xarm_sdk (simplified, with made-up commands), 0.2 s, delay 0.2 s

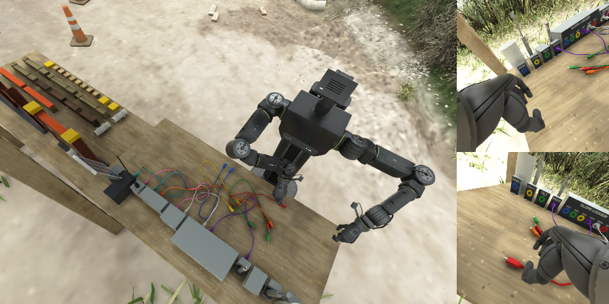R 340 86 61, 0 34 -94, 100 1 0, 15, tips 14 20 91, 14 59 92, 6 37 62, -8 34 56, -18 33 50. L 388 351 173, -2 -26 -96, -100 9 0, 15, tips 14 -20 90, 14 -59 91, 5 -36 62, -8 -34 55, -18 -33 50. Base. Camera 891 -18 1182, -48 -23 -85, -56 82 9
right.set_servo_cartesian([340.3, 86.3, 61.0, 179.9, -20.0, 90.7])
right.set_gripper_position(161)
right.move_thumb(13.6, 20.1, 90.7)
right.move_index(14.2, 59.0, 91.6)
right.move_middle(5.5, 36.9, 62.4)
right.move_ring(-8.3, 34.2, 55.6)
right.move_little(-17.5, 33.1, 50.1)
left.set_servo_cartesian([388.1, 350.6, 172.9, -180.0, -15.2, -95.0])
left.set_gripper_position(162)
left.move_thumb(14.2, -19.7, 90.5)
left.move_index(14.2, -59.1, 91.3)
left.move_middle(5.3, -36.3, 62.1)
left.move_ring(-8.0, -33.8, 55.2)
left.move_little(-18.1, -33.3, 49.9)
base.move(0.0, 0.0, 0.0)

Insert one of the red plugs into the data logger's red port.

right.set_servo_cartesian([337.9, 107.4, 12.2, 179.9, -20.0, 91.2])
right.set_gripper_position(159)
right.move_thumb(13.7, 20.1, 90.7)
right.move_index(14.2, 58.8, 91.0)
right.move_middle(5.6, 36.9, 62.3)
right.move_ring(-8.4, 34.1, 54.8)
right.move_little(-17.3, 33.1, 50.1)
left.set_servo_cartesian([388.2, 350.6, 172.9, -180.0, -15.2, -95.0])
left.set_gripper_position(164)
left.move_thumb(14.3, -19.3, 90.5)
left.move_index(14.3, -59.1, 91.2)
left.move_middle(5.3, -36.2, 62.4)
left.move_ring(-8.0, -33.8, 54.5)
left.move_little(-18.0, -33.3, 50.0)
